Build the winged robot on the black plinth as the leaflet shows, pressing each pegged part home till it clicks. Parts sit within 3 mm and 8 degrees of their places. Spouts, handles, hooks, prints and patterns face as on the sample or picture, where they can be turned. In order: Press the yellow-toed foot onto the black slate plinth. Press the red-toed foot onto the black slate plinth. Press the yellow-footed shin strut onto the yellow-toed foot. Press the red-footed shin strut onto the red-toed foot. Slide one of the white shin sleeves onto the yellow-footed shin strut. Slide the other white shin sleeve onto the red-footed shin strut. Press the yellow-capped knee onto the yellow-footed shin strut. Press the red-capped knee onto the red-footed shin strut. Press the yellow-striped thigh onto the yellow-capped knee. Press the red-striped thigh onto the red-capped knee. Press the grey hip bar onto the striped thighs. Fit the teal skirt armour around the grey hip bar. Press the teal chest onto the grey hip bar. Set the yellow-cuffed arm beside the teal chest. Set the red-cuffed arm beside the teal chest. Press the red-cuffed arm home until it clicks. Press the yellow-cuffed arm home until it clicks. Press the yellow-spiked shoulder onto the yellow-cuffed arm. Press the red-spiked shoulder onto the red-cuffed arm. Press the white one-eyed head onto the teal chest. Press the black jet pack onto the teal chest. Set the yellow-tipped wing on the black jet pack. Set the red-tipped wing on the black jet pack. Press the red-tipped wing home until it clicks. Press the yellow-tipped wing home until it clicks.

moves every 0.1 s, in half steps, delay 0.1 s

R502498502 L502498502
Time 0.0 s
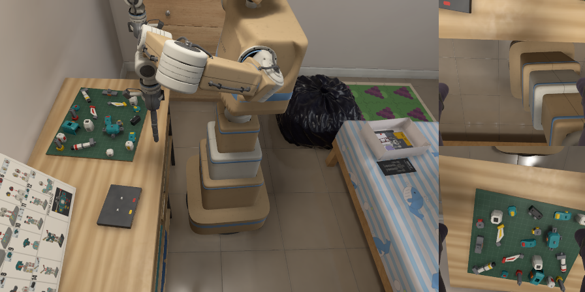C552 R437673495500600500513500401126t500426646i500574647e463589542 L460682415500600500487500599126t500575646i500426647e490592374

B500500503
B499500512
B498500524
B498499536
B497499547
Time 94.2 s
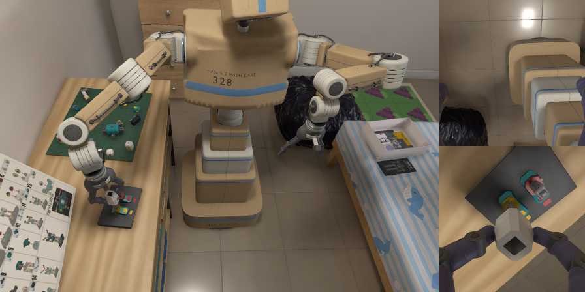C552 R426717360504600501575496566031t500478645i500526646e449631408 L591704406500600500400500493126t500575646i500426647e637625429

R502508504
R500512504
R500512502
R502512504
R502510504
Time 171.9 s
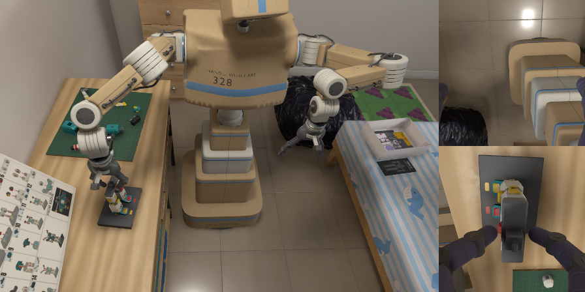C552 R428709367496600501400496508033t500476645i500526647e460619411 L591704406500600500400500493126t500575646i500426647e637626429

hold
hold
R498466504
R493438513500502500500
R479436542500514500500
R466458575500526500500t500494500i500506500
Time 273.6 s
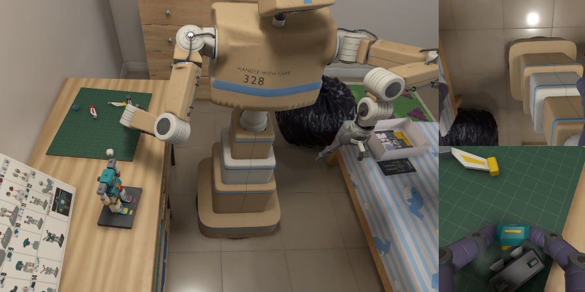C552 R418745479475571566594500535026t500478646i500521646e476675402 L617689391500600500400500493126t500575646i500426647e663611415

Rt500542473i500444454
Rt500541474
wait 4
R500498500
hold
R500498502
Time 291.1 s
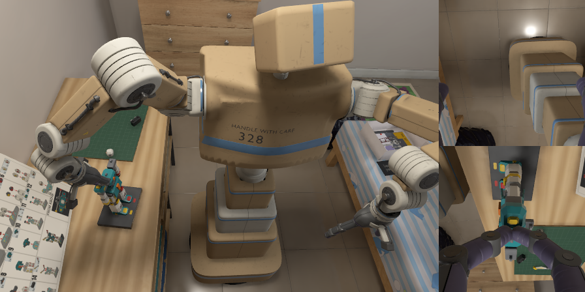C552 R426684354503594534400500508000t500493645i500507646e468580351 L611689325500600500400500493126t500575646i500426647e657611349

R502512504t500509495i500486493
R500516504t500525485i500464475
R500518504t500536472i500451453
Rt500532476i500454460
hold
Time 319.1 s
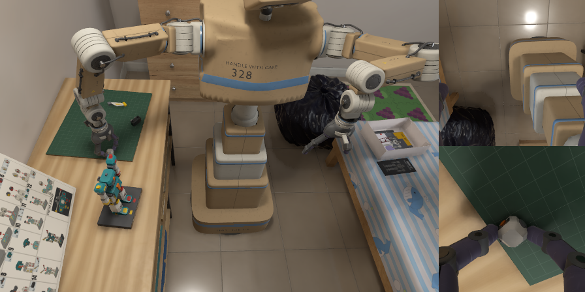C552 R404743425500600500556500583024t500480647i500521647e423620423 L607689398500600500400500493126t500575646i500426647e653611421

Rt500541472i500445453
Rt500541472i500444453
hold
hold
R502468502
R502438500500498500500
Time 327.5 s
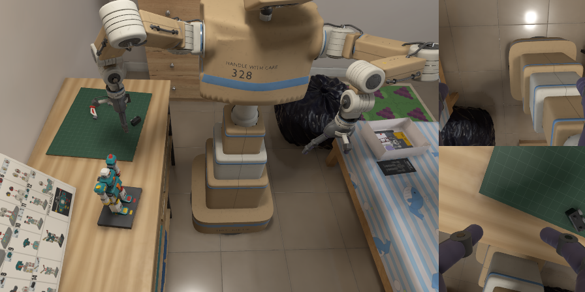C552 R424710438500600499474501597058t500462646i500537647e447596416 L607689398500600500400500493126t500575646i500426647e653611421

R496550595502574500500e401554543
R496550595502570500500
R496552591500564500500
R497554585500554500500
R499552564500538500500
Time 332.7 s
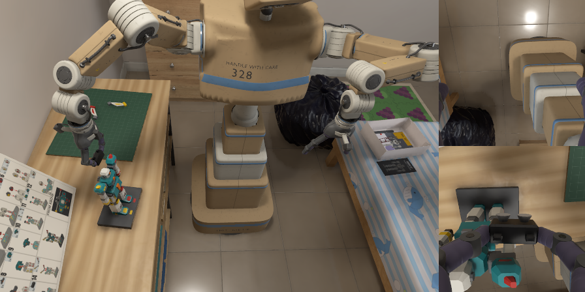C552 R417690380500600502513498599040t500473645i500530646e456592415 L607689398500600500400500493126t500575646i500426647e653611421

R514508447e494544472
R506530477e496542474
R502524496
R502508502
hold
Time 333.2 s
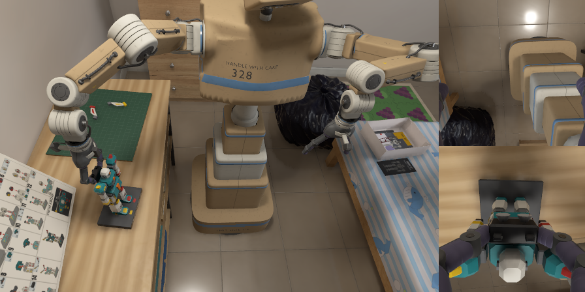C552 R419692367500600501509499600040t500473645i500530646e456600409 L607689397500600500400500493126t500575646i500426647e653610421

hold
R502494504501498508500
R504494504501498516500
R508494501504500522500
R508494501504500522500
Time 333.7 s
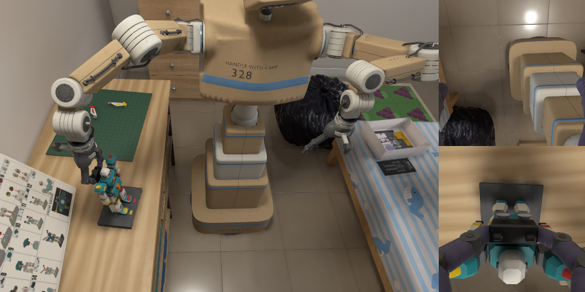C552 R420692367495600501508499600040t500473645i500530646e460600408 L607689398500600500400500493126t500575646i500426647e653610421

R506498503
R502500504501500506500
R498504504
R500504502500500500500
R500506502
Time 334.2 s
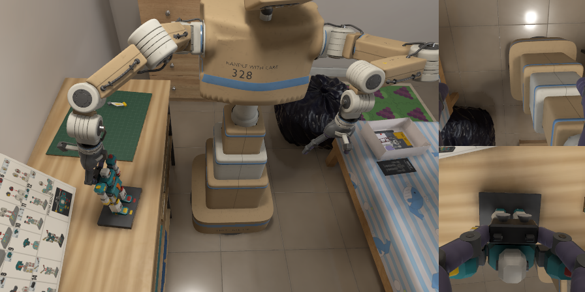C552 R420693367484599503508498600040t500473645i500530646e468601406 L607689398500600500400500493126t500575646i500426647e653610421

R500506504
hold
R502498504
hold
hold
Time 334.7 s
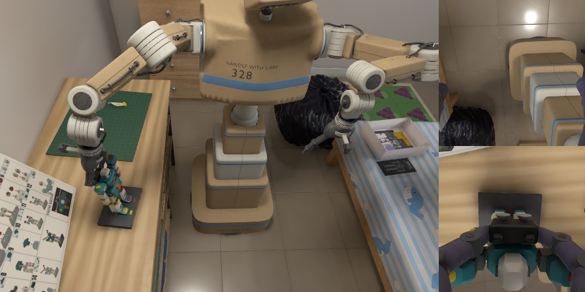C552 R420694367485599503508498600040t500473645i500530646e468602405 L607689398500600500400500493126t500575646i500426647e653610421

R500500502
R500504502
R502508504
R502512504
R502516504
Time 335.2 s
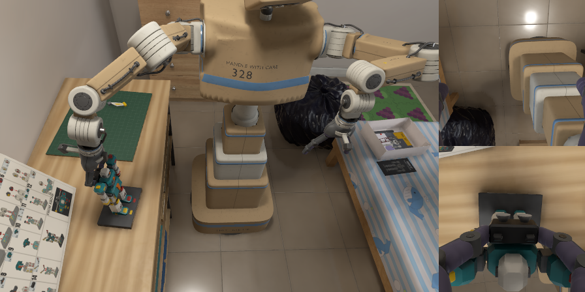C552 R420695367484599503508498600040t500473645i500530646e468602405 L607689398500600500400500493126t500575646i500426647e653610421

R502518504
R502518504
R502518504
hold
hold
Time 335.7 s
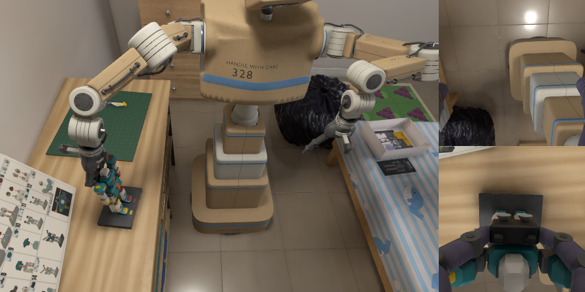C552 R420695367484599503508498600040t500474644i500531646e468603405 L607689398500600500400500493126t500575646i500426647e653611421

R502520504
R502524504
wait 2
R503516506
R503508506
R503502506
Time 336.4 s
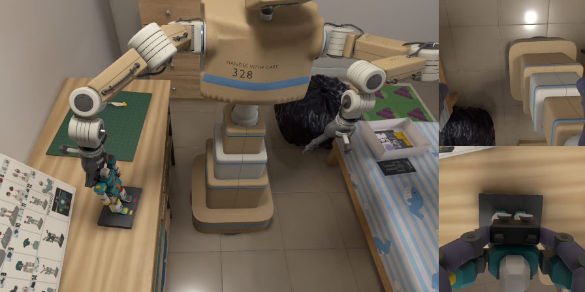C552 R420695367484599503508498600040t500474644i500531646e467603405 L607689398500600500400500493126t500575646i500426647e653611421

R503496506t500533484i500448472
R503496506t500512496i500479495
Rt500499500i500501500
R502496504t500498500i500503500
Rt500497500i500505500
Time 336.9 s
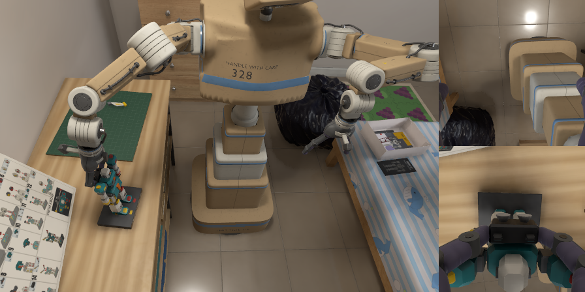C552 R420695367485599504508498600043t500472644i500531646e468602405 L607689398500600500400500493126t500575646i500426647e653611421

Rt500493501i500506500
Rt500492501i500504500
Rt500494501
hold
hold
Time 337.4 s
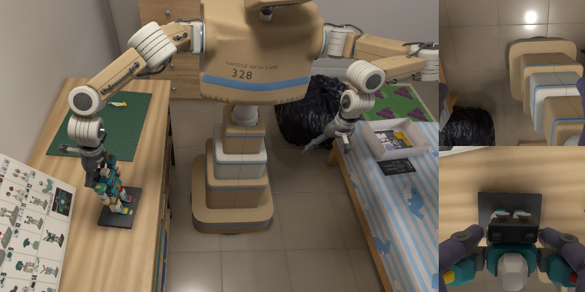C552 R420695367485599503508498600058t500462646i500537646e468602405 L607689398500600500400500493126t500575646i500426647e653610421

R500478504
R501462506
R503468506
R502486504
hold
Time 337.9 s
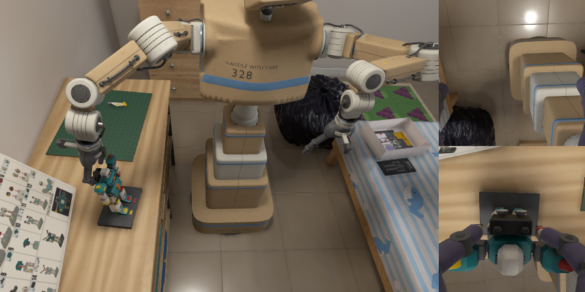C552 R420690368485599503508498600058t500462646i500537646e468599407 L607689398500600500400500493126t500575646i500426647e653610421

hold
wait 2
Rt500498501i500502501
Rt500489503i500511503
Rt500480503i500523502
Rt500471500i500531500
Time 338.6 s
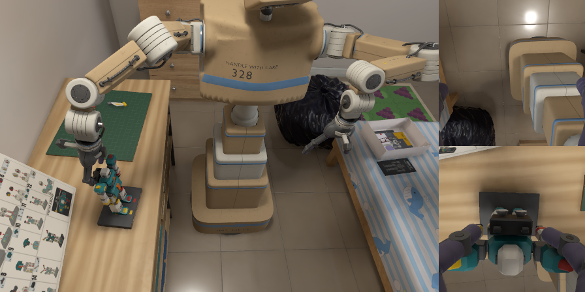C552 R420690367485599503508498600065t500458647i500541648e468599407 L607689398500600500400500493126t500575646i500426647e653610421

Rt500475497i500526497
Rt500484497
Ri500506498
hold
hold
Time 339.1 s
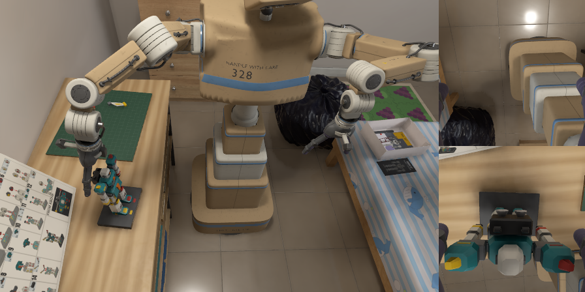C552 R420690367485599503508498600126t500426646i500573647e468599407 L607689398500600500400500493126t500575646i500426647e653610421

hold
R499472512
R498452526500502500500
R496462550500506500500
R494490569500508500500t500506500i500494500
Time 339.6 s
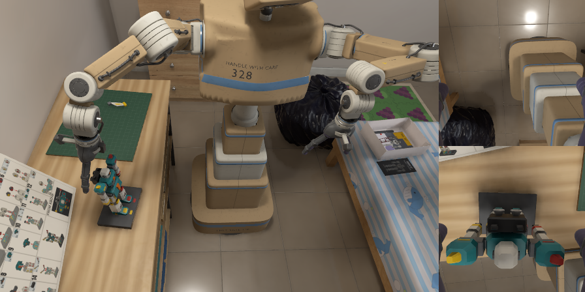C552 R420685370485599503509498600126t500425646i500574646e469596409 L607689398500600500400500493126t500575646i500426647e653610421

R492510575500510500500t500512500i500488500
R490520575502512500500t500512500i500488500
R490524575502512500500t500510500i500489500
R491526577500512500500t500507500i500489500e502500500
R492526575500514500500t500505500i500488500e498500500
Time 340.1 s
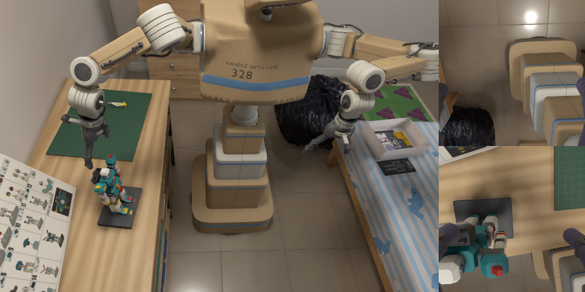C552 R418688388485599505518498598104t500439646i500560647e474593410 L607689398500600500400500493126t500575646i500426647e653611421

R492526575502514500500t500505500i500489500e494504499
R492526575502514502500t500506499i500488496
R492524573500514502500t500507500i500488492
R492526575500516500500t500508500i500487485
R490526575502516500500t500508498i500488488
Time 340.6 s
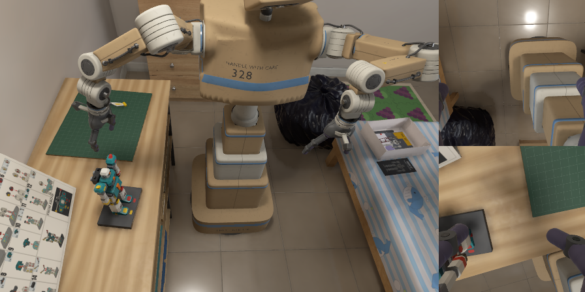C552 R416695407485599506530498595075t500449646i500541643e472594410 L607689398500600500400500493126t500575646i500426647e653611421

R490526575502516502500t500508494i500490492
R490524573500514502500t500508491i500490497
R492524573500514500500t500511488i500494499e460510499
R492526573500516500500t500512490i500495500e456512500
R492526575500516502500t500509493i500495500e452516502
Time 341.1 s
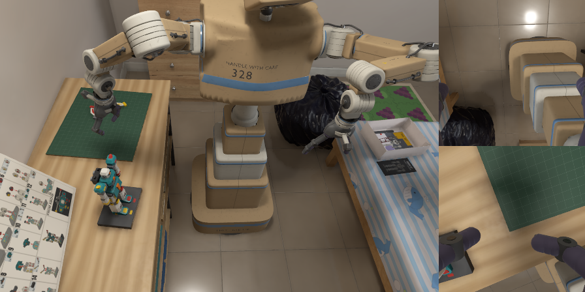C552 R413702426486599509543498590044t500463637i500525631e463597409 L607689398500600500400500493126t500575646i500426647e653611421

R492526575502516502500t500506497i500495500e450518504
R492524573502516502500t500505499
R492526575500516502500t500505500
R492524573500516502500t500504499i500498499
R492524573500516502500t500508497i500490495
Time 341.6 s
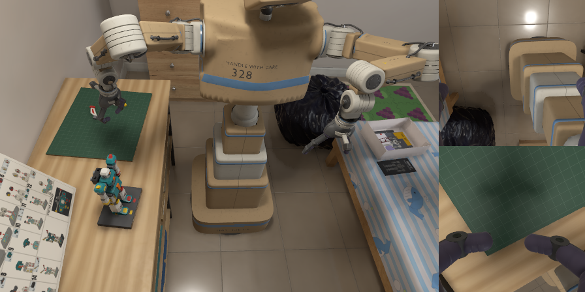C552 R411710446487598511556498583027t500475630i500519631e448601412 L607689398500600500400500493126t500575646i500426647e653611421

R492526575500514502500t500501500i500498499
R492526573500514502500t500506498i500491496
R492524573500514502500t500500502i500505503
R492524573500514502500
R492524575502514502500i500507503
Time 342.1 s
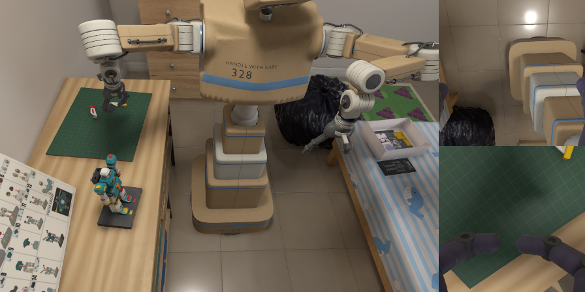C552 R408718464487598513566499575013t500482628i500512628e430610419 L607689398500600500400500493126t500575646i500426647e653611421

R494524573502514502500
R494524571500512502500
R492526573500512502500
R492528573500512502500
R492532569500512502500
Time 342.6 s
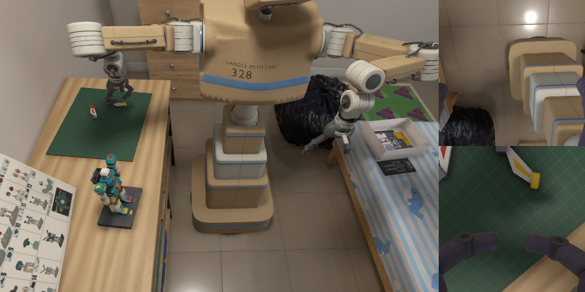C552 R406725484488598515575499566022t500480630i500519631e415619433 L607689398500600500400500493126t500575646i500426647e653611421

R493534559500510502500
R494536547500506502500
R497536530500504502500
R497530516
R501518506
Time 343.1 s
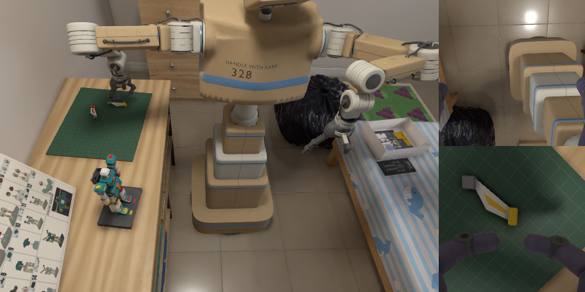C552 R404735497488598516580500560022t500480630i500519631e407628447 L607689398500600500400500493126t500575646i500426647e653611421

hold
hold
hold
R499520506
R495542508
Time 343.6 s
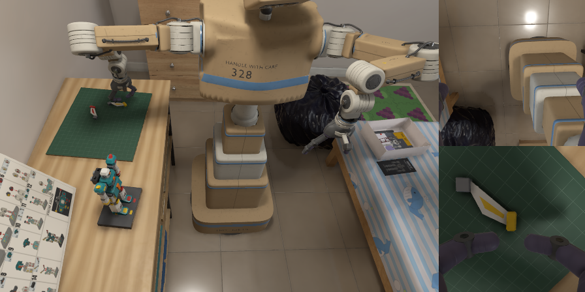C552 R404738498488598516580500560022t500480630i500519631e407629449 L607689398500600500400500493126t500575646i500426647e653611421

R495546508
R497534508
R499518506
hold
hold
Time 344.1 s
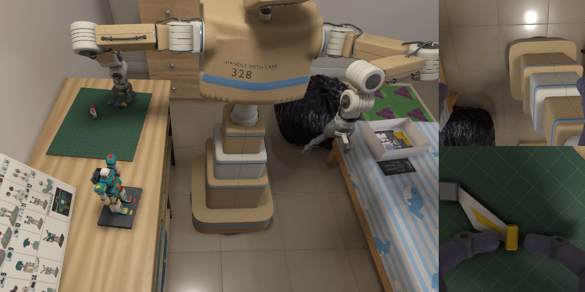C552 R402747499488598516580500560022t500480630i500519631e405633456 L607689398500600500400500493126t500575646i500426647e653611421

Rt500506500i500495500
hold
Ri500495500
Rt500503500i500495500
Ri500495500
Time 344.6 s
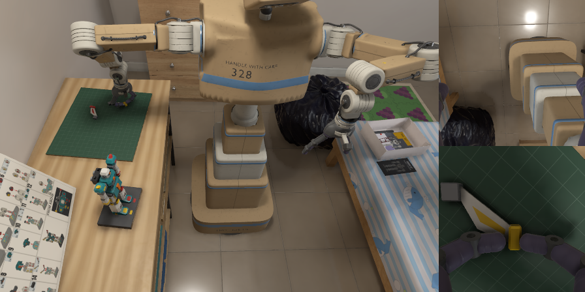C552 R402747499488598516580500560011t500486630i500514631e405633456 L607689398500600500400500493126t500575646i500426647e653611421

Rt500503500i500495500
Rt500503500i500495500
Rt500499500i500499499
Rt500501498i500496497
Rt500502498i500494496
Rt500504498i500494497
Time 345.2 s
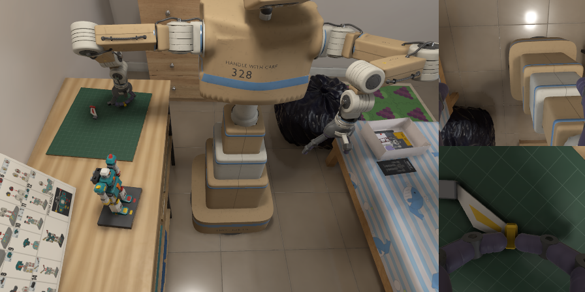C552 R402747499488598516580500560006t500487630i500510630e405633456 L607689398500600500400500493126t500575646i500426647e653611421

Ri500493497
Rt500505497i500492496
hold
Rt500506497
R502494500
R499474492500502502500
R496452478501508506500
R490440449497516512500
R486438425496524518500
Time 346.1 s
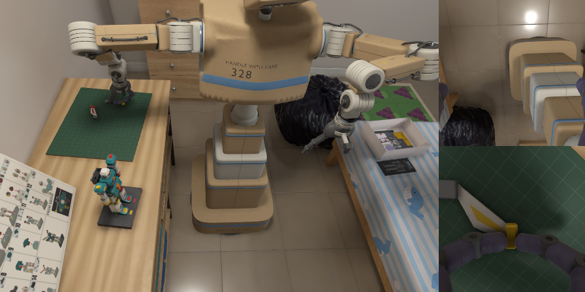C552 R402741496485597517582502557006t500488630i500510631e406630451 L607689398500600500400500493126t500575646i500426647e653611421

R482442409494530523500e545436420
R480446403492532523500
R478446404490534525500
R480448405488534527500
R480448403486536529500
